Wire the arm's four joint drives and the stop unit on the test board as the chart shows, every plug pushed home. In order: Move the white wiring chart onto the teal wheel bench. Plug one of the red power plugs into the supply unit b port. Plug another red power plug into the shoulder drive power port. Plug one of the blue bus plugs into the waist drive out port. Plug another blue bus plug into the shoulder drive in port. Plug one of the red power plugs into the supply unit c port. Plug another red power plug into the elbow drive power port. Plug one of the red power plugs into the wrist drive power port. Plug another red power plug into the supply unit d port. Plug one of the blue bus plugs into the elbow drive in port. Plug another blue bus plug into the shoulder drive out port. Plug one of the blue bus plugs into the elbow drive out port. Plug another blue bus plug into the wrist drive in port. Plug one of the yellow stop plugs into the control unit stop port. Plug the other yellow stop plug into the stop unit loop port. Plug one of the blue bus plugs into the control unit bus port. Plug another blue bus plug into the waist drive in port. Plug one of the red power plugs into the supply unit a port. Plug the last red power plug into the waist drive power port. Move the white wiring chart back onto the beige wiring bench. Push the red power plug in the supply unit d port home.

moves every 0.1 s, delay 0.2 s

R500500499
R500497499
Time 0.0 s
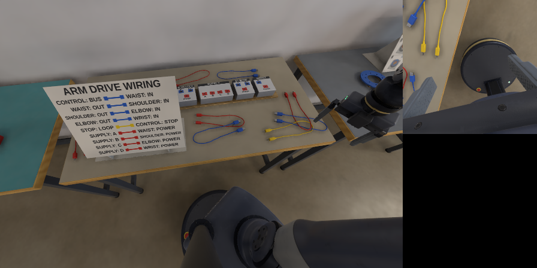C563 R611612305500600500569500428110e563529240 E546562

R500491499e500491500
R500483500e500482500
R500477500e500478500
R500473499e499479499
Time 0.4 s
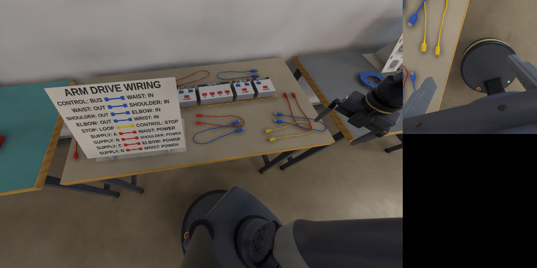C563 R611612305500600500569500428110e562530240 E546562

R500475499e499479499
R500479499e500480500
R500480499e500480500
R500481499e500480500
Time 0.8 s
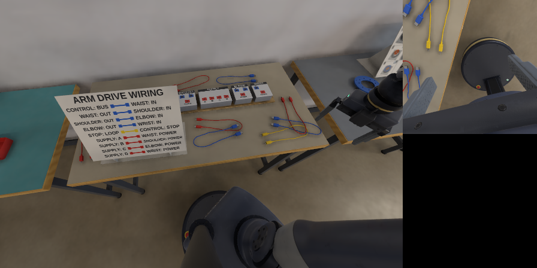C563 R611611305500600500569500428110e562530240 E546562

R500481499e500480500
R500483499e501480501
R500489499e501484501
hold
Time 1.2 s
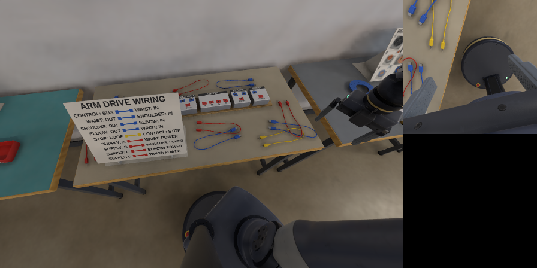C563 R611611305500600500569500428110e562530240 E546562

hold
hold
hold
hold
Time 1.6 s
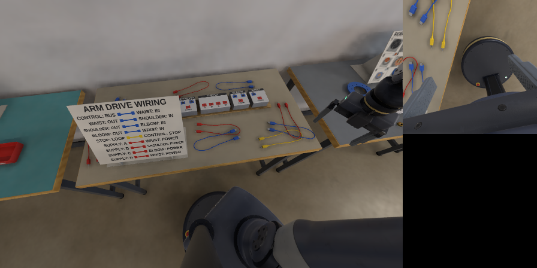C563 R611612305500600500569500428110e563529240 E546562

B501501502
B502504509
B504507519
B507511528
B510516537
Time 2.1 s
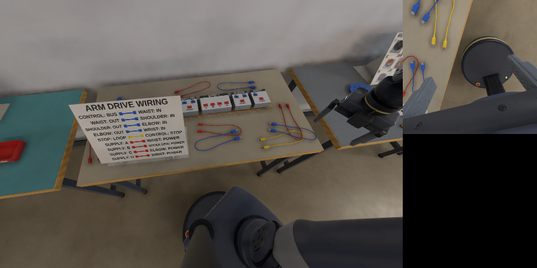C563 R611612305500600500569500428110e563529240 E546562

B511520546
B512522554
B514525562
B516528568
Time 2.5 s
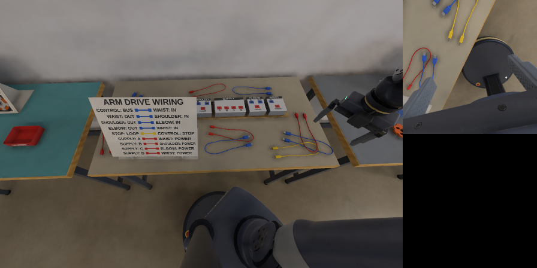C563 R611612305500600500569500428110e563529238 E546562

R500500500 B516530572
B517532576
B518533578
B518533580
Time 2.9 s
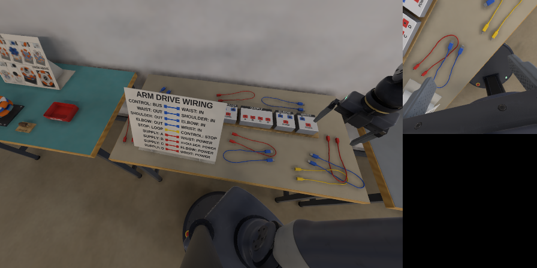C563 R611612305500600500569500428110e564529238 E546562

B518534582
B517533578
B517532575
B517530573
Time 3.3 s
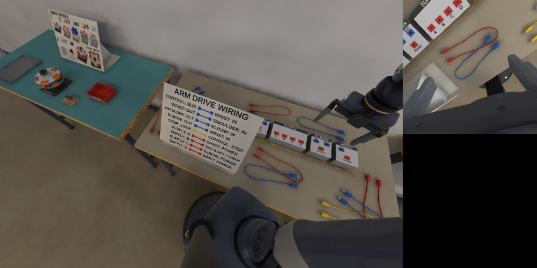C563 R611612305500600500569500428110e564529237 E546562

B515528568
B514525561
B513522554
B511519546
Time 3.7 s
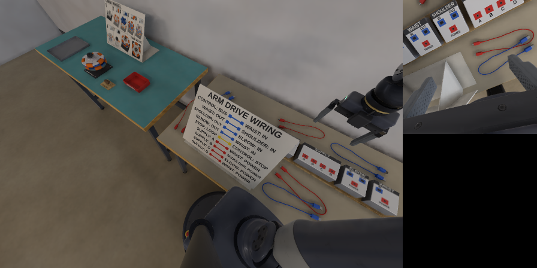C563 R611612305500600500569500428110e563529238 E546562

B509516538
B507512529
B504507519
B502503509
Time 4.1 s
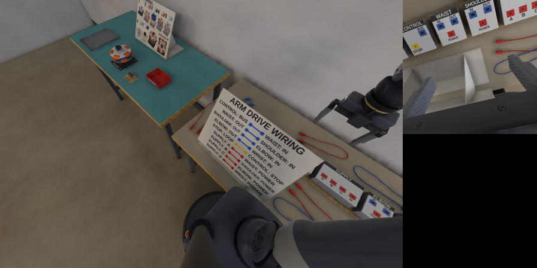C563 R611612305500600500569500428110e563529239 E546562

hold
hold
hold
hold
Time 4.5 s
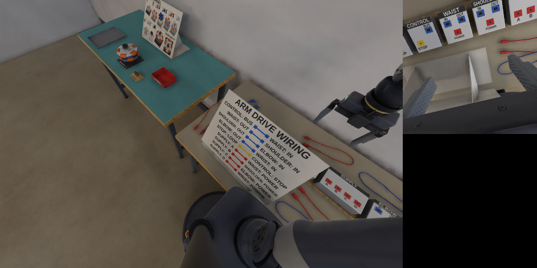C563 R611612305500600500569500428110e563529240 E546562

E489498
E465495
E431490
E399485
E376482
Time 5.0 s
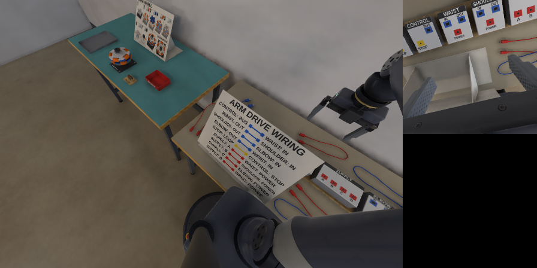C562 R605613313500600500575500434110e562529245 E541562

E365480
E368481
E385483
E415488
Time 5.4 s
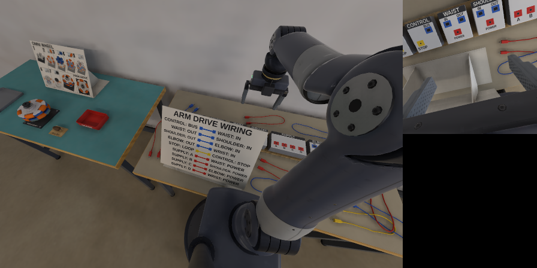C558 R549614353500600500598500480110e546530272 E511557

E451493
hold
hold
hold
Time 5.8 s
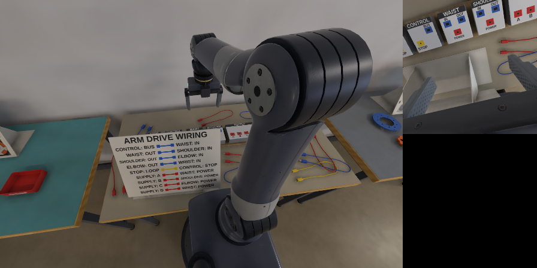C555 R503615361500600500599500516110e528532284 E491554

hold
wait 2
R500495499501497501460
R498491497502493503460
R494488494503488506460
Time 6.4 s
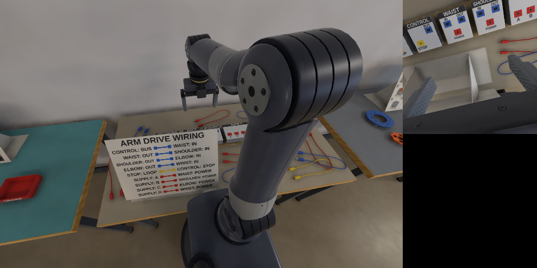C555 R501615361500600500598500518110e527532284 E490554

R490488491503485507460
R487490488502484508460
R486494487502484508467
R485497487502483508500
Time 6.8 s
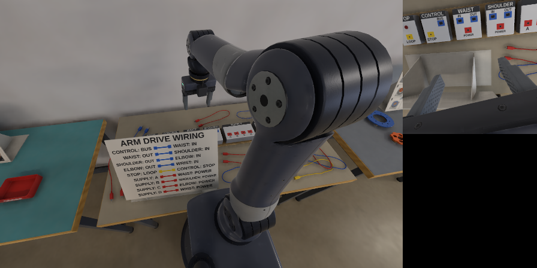C554 R497610358491600504593507536079e529531279 E490554

R485498486501483508500
R485498487500484508500
R485499487499484508500
R485500487499484508500
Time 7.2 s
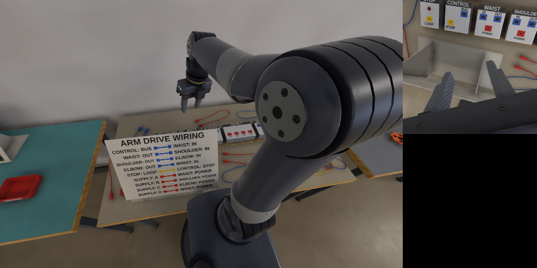C554 R490609352478598502579516558050e531530275 E490554

R486499487499484508500
R486499486498483508500
R486500487497483508500
R486500487497483508500
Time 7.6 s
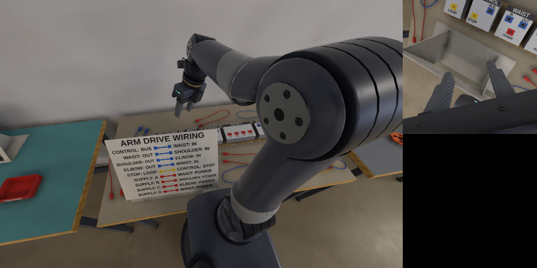C554 R484609347468594494560525576050e531530274 E490554

R486499487496484508500
R486499487496484507500
R486500488496484506500
R486501487495484506500
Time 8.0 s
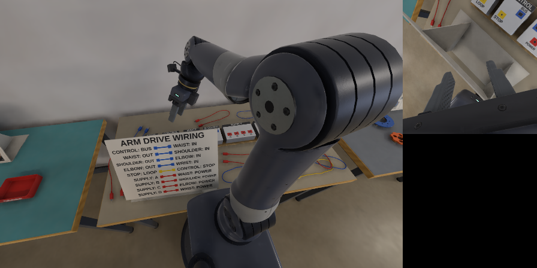C554 R477609341460589480536535586050e529530277 E490554

R487501487495483506500
R487502488494483506500
R488504489494484505500
R492507492495486504500
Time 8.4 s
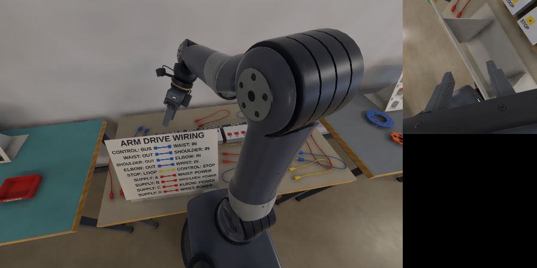C554 R471609335460584464510543590050e526531283 E490554

R496508495496490503500
R499510497497494502500
R501510499499497501500
R501506499
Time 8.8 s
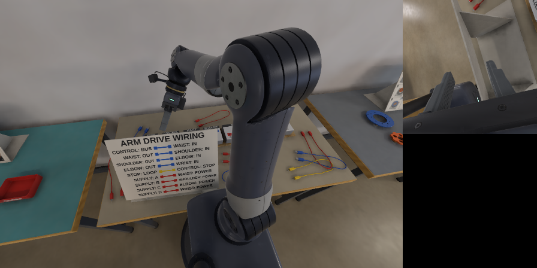C555 R467613333463579451491550586050e522534290 E490554

hold
hold
hold
hold
hold
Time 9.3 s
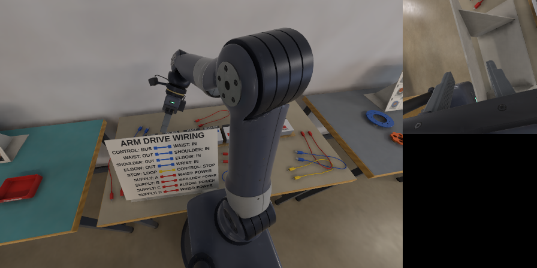C555 R467615332464579450489550586050e521534292 E490554

R502499499
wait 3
R498506496
R495513491
R491519487
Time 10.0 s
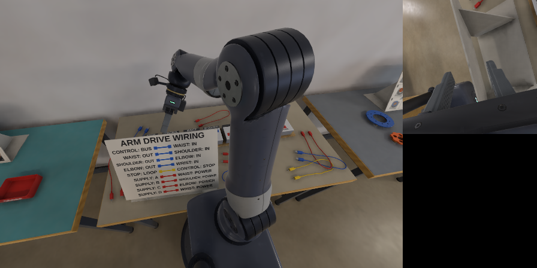C555 R467615332464579450489550586050e521534292 E490554

R490522485
R491521486
R493516488
R495511492
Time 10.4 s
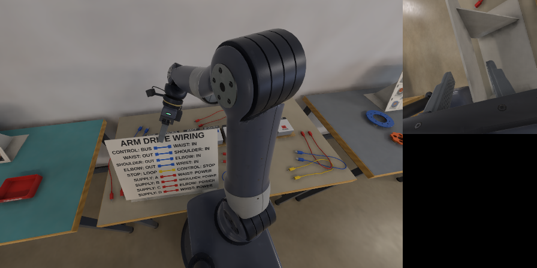C554 R463624327464578450489550586050e519535292 E490554

R497507495
hold
R501500499
hold
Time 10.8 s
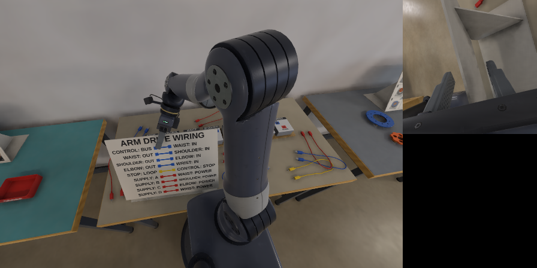C554 R461629324464579450489550586050e518535293 E490554

hold
R501500500500500500460
R501500500500500500460
R501499500500500500460
R501499499500500500461
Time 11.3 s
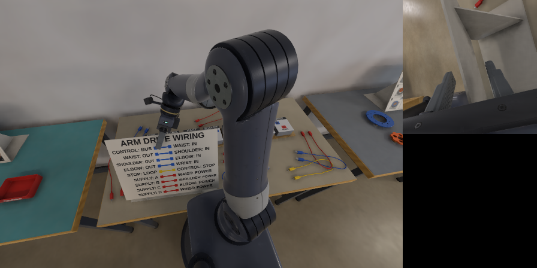C554 R461629324464579450489550586043e518535293 E490554

hold
hold
hold
hold
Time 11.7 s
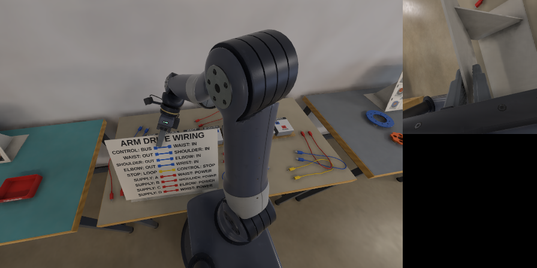C554 R461629323464579450489550586007e518535293 E490554

R501499500
R501494500
R500488500
R497478499
R492470498
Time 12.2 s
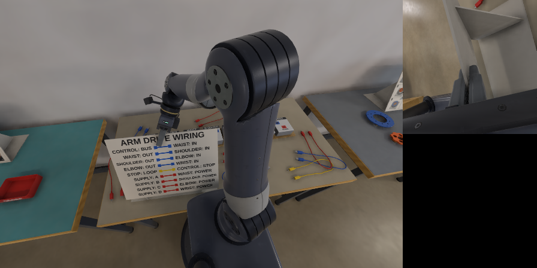C555 R461628323464579450489550586003e518535292 E490554

R479470495
R464473493
R454481491
R451489490
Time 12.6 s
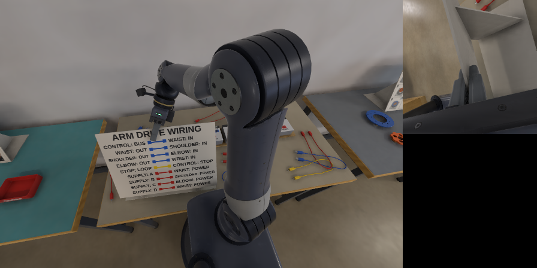C554 R456617323464579450490550586003e518534288 E490554

R451494490
R450496490
R449497490500501501500
R450498490499503501500
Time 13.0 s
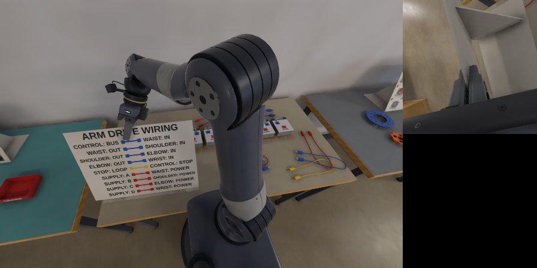C554 R435612319464579450489550586003e510536290 E490554

R457498493499509501500
R464498496500515501500
R469498497500518500500
R470498498499518500500
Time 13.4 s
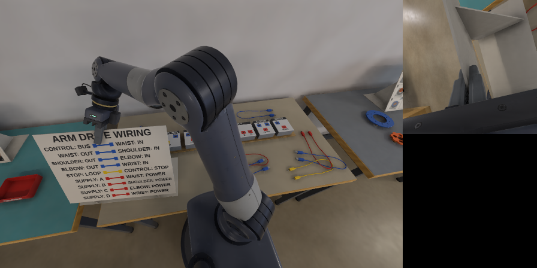C555 R414611315461579452495550586003e500541292 E490554

R470499499499518500500
R471499499500518500500
R472499499500518500500
R472498499499518500500
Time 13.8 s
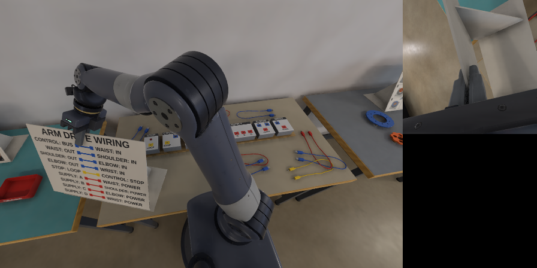C555 R399611314449578465518550585003e497541289 E490554

R472499499499518500500
R472499499499518500500
R472498499499518501500
R473499499500517501500
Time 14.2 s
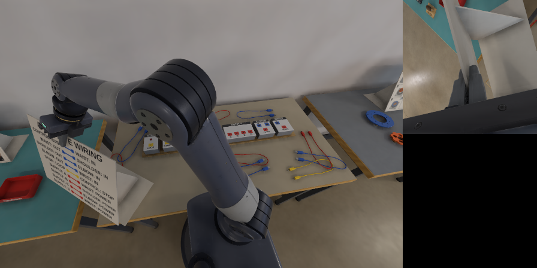C554 R386611314442579481541550576003e492543287 E490554

R474499499500517500500
R473500499499518500500
R474500499499518501500
R474500499499518501500
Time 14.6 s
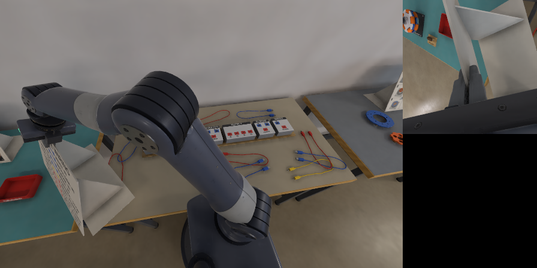C554 R373611314439579498561549563003e486546284 E490554

R474501499499518501500
R474503499499518501500
R475505498499518501500
R477507498499516501500
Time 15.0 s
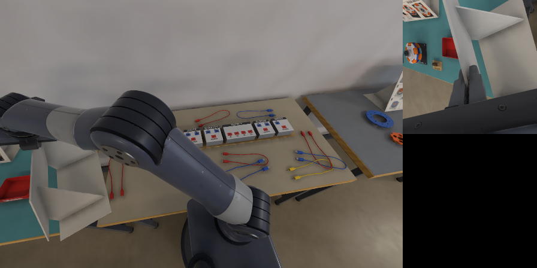C554 R361612314440579515576549543003e477552281 E490554

R479512499500514501500
R483517499500513501500
R489520498499508501500
R495519499499504501500
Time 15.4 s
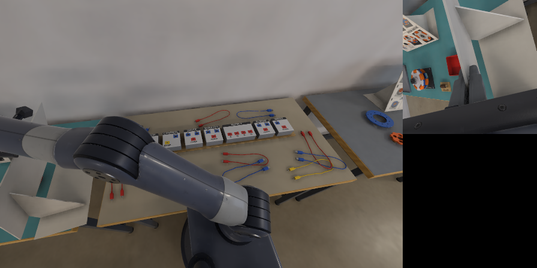C554 R350617314446579530584549522003e465564278 E490554

R499517500
R500513499500501500500
R501508499
R501505499
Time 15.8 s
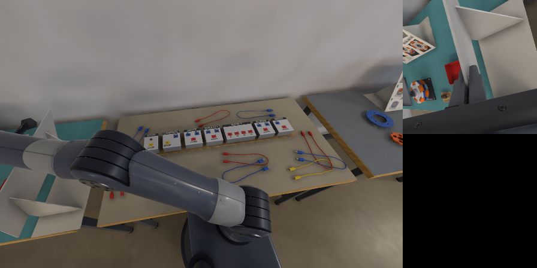C554 R347626313448578534585550514003e460570278 E490554

hold
hold
hold
R501503500500500500529
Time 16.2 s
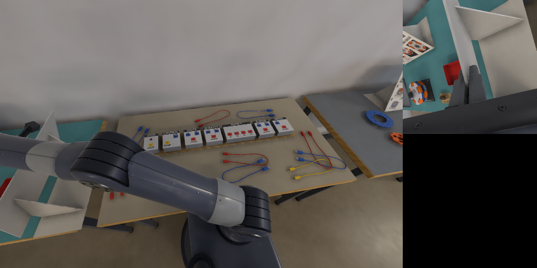C554 R346628313448578535585550514003e459571278 E490554

hold
hold
hold
hold
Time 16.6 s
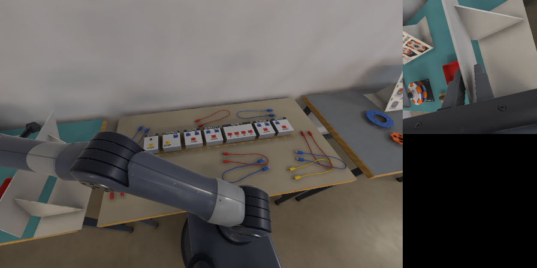C554 R346629313449578535586550514021e459571278 E490554

hold
R504494498
R509484495
R515471491
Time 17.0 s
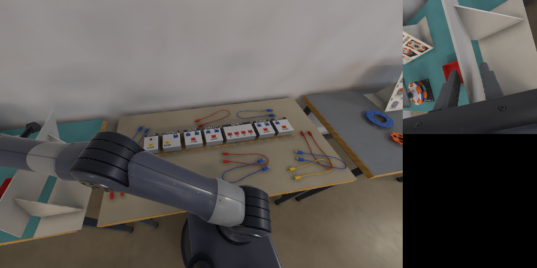C554 R347629313449579535586550514032e459571278 E490554

R522460488
R530458493498502499500
R538463503495505497500
R543475515493507496500
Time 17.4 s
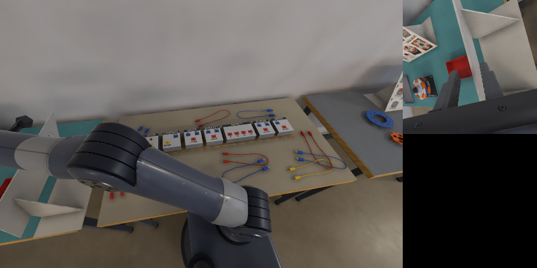C554 R354615309448578534585550514032e466562275 E490554

R546487524492507495500
R548495530491508495500
R548498531491508496500
R548499530491508497500
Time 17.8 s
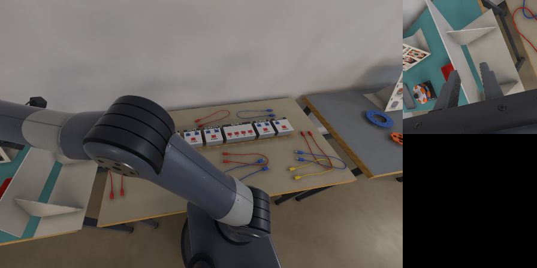C554 R372606317456585530589546500032e478550277 E490554

R548499530491507496500
R548499531491507496500
R547499531491507497500
R547499530491507498500
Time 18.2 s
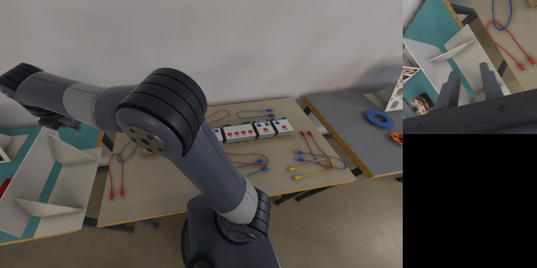C554 R393606330464590523590540484032e490543282 E490554

R546499529491507498500
R547499530490507498500
R547499530491507498500
R548500530491507498500
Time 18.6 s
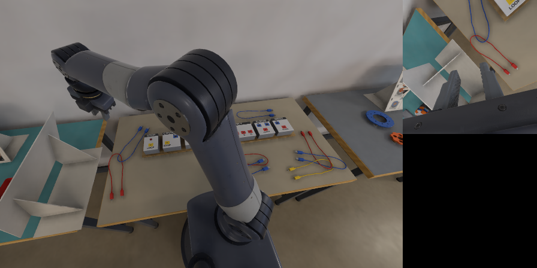C554 R413606343468594514589534469032e500539287 E490554

R547499530491506499500
R546499530491506500500
R546499530491506500500
R546500529491506500500
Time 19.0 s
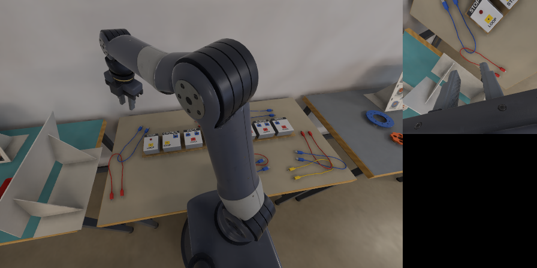C554 R433606356470595503585528456032e507538292 E490554

R546500529491506500500
R547501529491506500500
R546502529491506501500
R546504529491506502500
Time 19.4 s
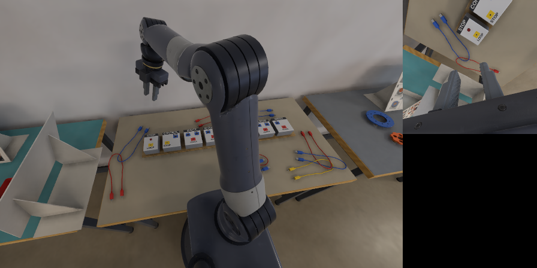C555 R453606369470595493581521445032e512539300 E490554

R546505529492506502500
R546507529492506502500
R544509528492505502500
R544514528492505502500
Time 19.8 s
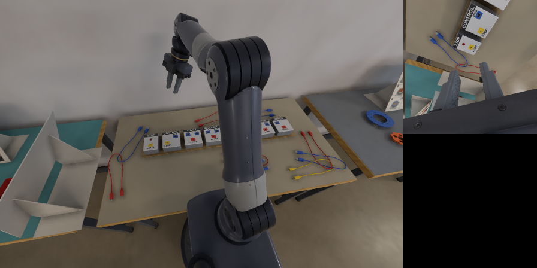C555 R473608382466592483575516435032e518543310 E490554

R543518527492505503500
R540522525492505504500
R538527524492505504500
R534533522493505504500
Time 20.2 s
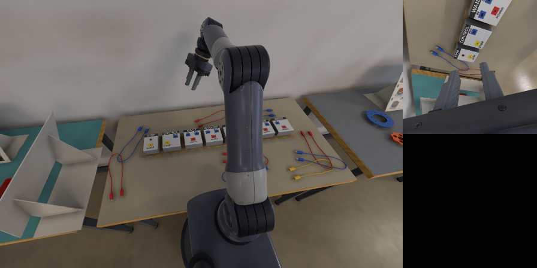C555 R491615394460588474569510428032e525552324 E490554

R530538519493505504500
R526543515493505504500
R520546512493505505500
R516549510493505505500
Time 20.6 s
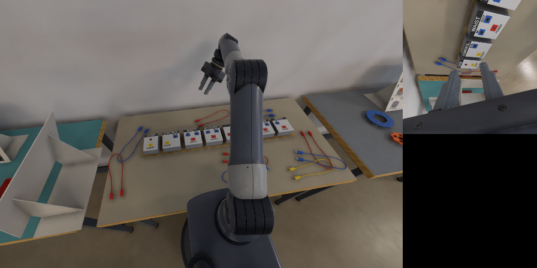C555 R506631404452582468563506422032e532566338 E490554

R513550508494505505500
R511551505494505506500
R508553504494505506500
R504553503495505506500
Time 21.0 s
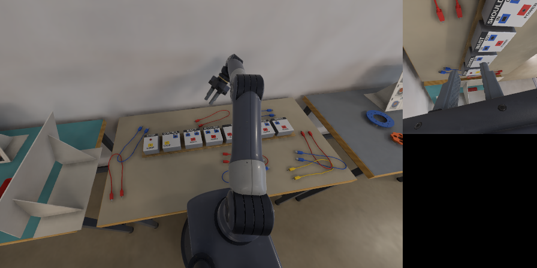C555 R512652408444574463556502417032e539583347 E490554

R500552500495505507500
R498547498496504506500
R496540497497503505500
R494527496499502503500
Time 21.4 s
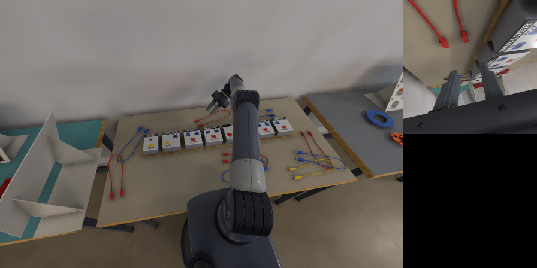C555 R514676409434565462550500414032e543603353 E490554

R494518495
R495509496500501500500
hold
R500499499500500500500
